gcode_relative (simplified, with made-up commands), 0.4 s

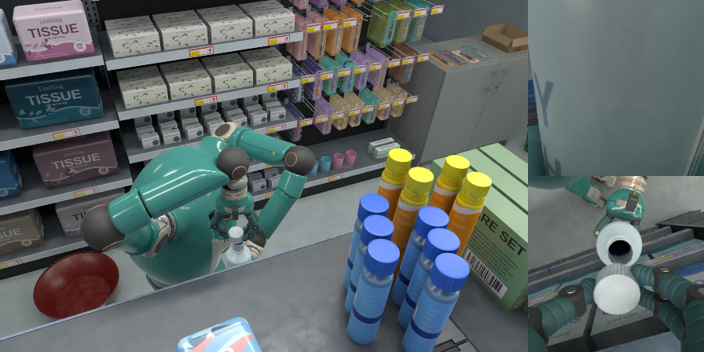R 285 -220 1269, -3 5 -100, 88 48 0, 28, tips 0 -23 145, 12 20 146, -12 22 146. L 288 -247 1027, 18 -98 2, -98 -18 3, 12, tips 0 18 142, 12 -11 143, -12 -12 143. Camera 641 -889 2078, -30 71 -64, 92 39 1

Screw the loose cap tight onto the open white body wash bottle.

T1 G91 G1 X-1.5 Y9.9 Z-26.0 A5.3 B3.7 C0.2 S13.1
T2 G91 G1 X0.0 Y0.0 Z0.0 A0.0 B0.0 C0.0 S0.0
